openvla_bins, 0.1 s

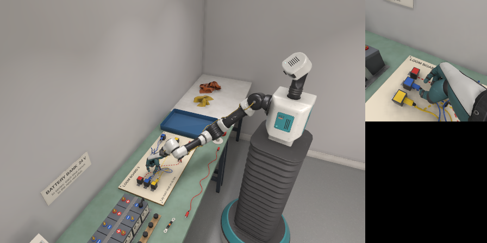R -195 312 1472, -15 96 22, -93 -21 30, 10, tips 15 29 124, 15 64 125, 6 44 74, -10 40 66, -22 39 60. Base. Camera 1200, -1 -81 -58

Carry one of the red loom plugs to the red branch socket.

143 123 131 136 126 125 24 128 128 128 128 128 128 128 128 128 128 128 128 128 128 128 128 128 128
